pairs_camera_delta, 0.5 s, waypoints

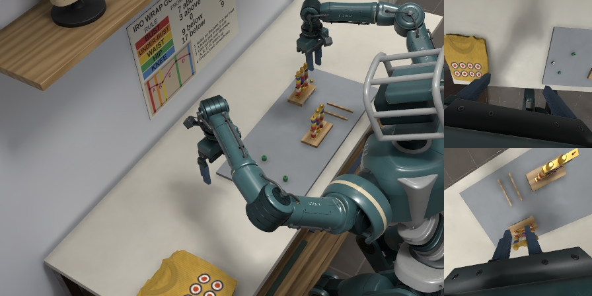R 314 -285 2041, 16 72 67, -73 55 -41, 28. L 1 49 1624, 10 69 72, 68 -58 46, 110. Base. Camera 2289, -10 -69 -72

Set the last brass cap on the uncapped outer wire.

R: position x=+3 y=-38 z=+46 rotation rx=+2.0 ry=+23.5 rz=+24.3 | L: position x=+0 y=+0 z=+0 | base forward=+0 left=+0 turn_left=+0.0
